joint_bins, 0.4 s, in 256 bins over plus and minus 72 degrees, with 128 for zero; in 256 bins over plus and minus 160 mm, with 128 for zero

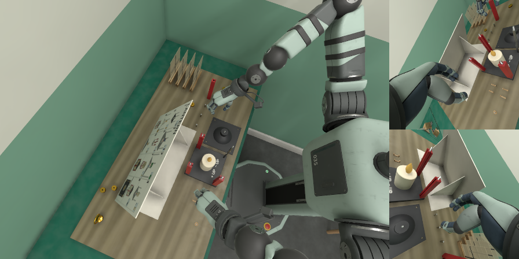R joints 155 47 19 133 28 7 -42, 440 -217 206, -1 2 -100, 93 36 0, 37, tips 13 14 104, 20 64 106, 5 64 105, -8 34 56. L joints 162 29 22 124 14 -13 -42, 455 140 290, 1 0 -100, -78 63 0, 39, tips 13 -14 104, 20 -66 105, 6 -66 105, -8 -34 55. Torso joints 726. Base. Camera 540 168 880, -2 -39 -92, -99 -14 8

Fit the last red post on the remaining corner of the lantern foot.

138 141 110 116 140 133 135 118 128 128 128 128 128 128 128 128 128 128 128 128 128 128 128 128 128 128 128 125 128 128 128 128 128 128 128 128 128 128 128 128 129 128 128 128
